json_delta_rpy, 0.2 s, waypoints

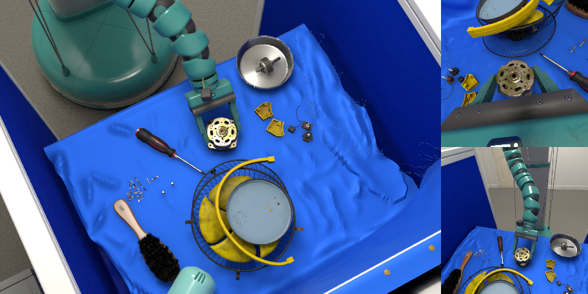R 717 96 63, 78 -6 -62, -8 -100 0, 76. Camera 1124 -160 1638, -23 14 -96, 46 89 2

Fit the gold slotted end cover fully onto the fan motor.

{"arm": {"position": {"x": -0.8, "y": 0.0, "z": -3.0}, "rotation": {"roll": -0.2, "pitch": -2.3, "yaw": -0.1}, "grip": 0.60}}
